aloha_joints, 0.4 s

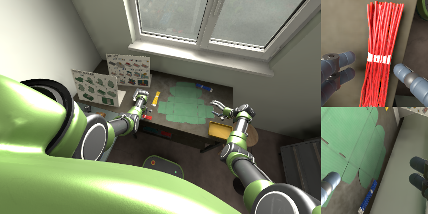R joints 15 24 57 22 -78 -83, 657 -212 929, 39 79 -47, 21 42 88, 88, tips 0 -53 145, 12 52 147, -12 52 147. L joints 13 21 45 -6 -104 -8, 467 323 772, 1 0 -100, -100 -8 -1, 48, tips 0 33 145, 12 -32 146, -12 -32 146. Torso joints 769. Base. Head 20 61. Camera 96 23 1756, 45 17 -88, 35 -94 0
[0.234, 0.362, 0.785, -0.101, -1.821, -0.145, 0.38, 0.000, 0.033, 0.145, 0.012, -0.032, 0.146, -0.012, -0.032, 0.146, 0.270, 0.423, 1.002, 0.387, -1.367, -1.456, 0.70, 0.000, -0.053, 0.145, 0.012, 0.052, 0.147, -0.012, 0.052, 0.147, 0.769, 0.000, 0.000, 0.000, 0.356, 1.068]

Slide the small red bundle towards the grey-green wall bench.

[0.233, 0.396, 0.693, -0.099, -1.763, -0.138, 0.38, 0.000, 0.033, 0.145, 0.012, -0.032, 0.146, -0.012, -0.032, 0.146, 0.269, 0.424, 1.000, 0.387, -1.366, -1.456, 0.70, 0.000, -0.053, 0.146, 0.012, 0.052, 0.147, -0.012, 0.052, 0.147, 0.768, 0.000, 0.000, 0.000, 0.356, 1.068]
